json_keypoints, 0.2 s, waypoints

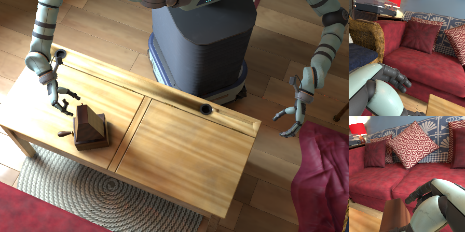R 282 -614 412, 51 65 -57, 79 -62 0, 35, tips 12 7 105, 13 72 106, 5 37 63. L 624 22 413, -4 -82 -57, -100 5 0, 46, tips 13 -10 104, 18 -68 105, 4 -69 105. Camera 1079 -548 1863, -39 16 -91, 37 93 0
{"right": {"points": [221.0, -691.7, 480.2, 260.5, -597.3, 411.8, 303.6, -631.3, 411.8], "thumb": [12.5, 7.2, 105.2], "index": [12.6, 72.4, 105.8], "middle": [5.1, 37.0, 62.8]}, "left": {"points": [628.2, 120.2, 482.1, 590.8, 23.6, 413.1, 656.7, 20.5, 413.2], "thumb": [12.6, -9.9, 104.3], "index": [18.2, -68.4, 105.1], "middle": [3.6, -68.6, 105.4]}}

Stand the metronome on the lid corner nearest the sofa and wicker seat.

{"right": {"points": [229.8, -709.1, 479.2, 252.6, -605.7, 410.9, 316.6, -648.4, 410.8], "thumb": [12.5, -9.8, 104.2], "index": [12.6, 87.4, 104.8], "middle": [5.1, 36.9, 62.8]}, "left": {"points": [628.2, 120.5, 482.0, 590.9, 23.9, 413.0, 656.6, 20.8, 413.1], "thumb": [12.7, -10.0, 104.3], "index": [18.1, -67.8, 105.1], "middle": [3.6, -68.5, 105.4]}}
